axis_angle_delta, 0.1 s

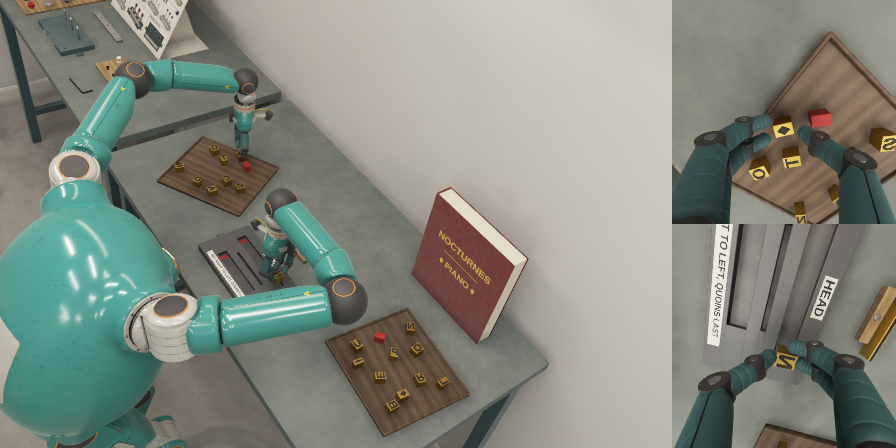R 418 -82 65, 1 0 -100, 95 30 1, 15, tips 0 -17 145, 12 12 144, -12 19 147. L 602 376 49, -1 0 -100, -43 -90 0, 29, tips 0 24 145, 12 -22 147, -12 -22 147. Base. Camera -229 -929 1336, 49 51 -71, 79 -59 12

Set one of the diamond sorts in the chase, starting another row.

right position: 0.0 0.0 -1.0; gripper: 0.0; thumb: 0.0 0.5 -0.2; index: 0.0 0.1 0.0; middle: 0.0 -0.9 -0.3
left position: 0.0 0.0 -1.0; thumb: 0.0 0.0 0.0; index: 0.0 0.0 0.0; middle: 0.0 0.0 0.0
base: 0.0 0.0 0.0
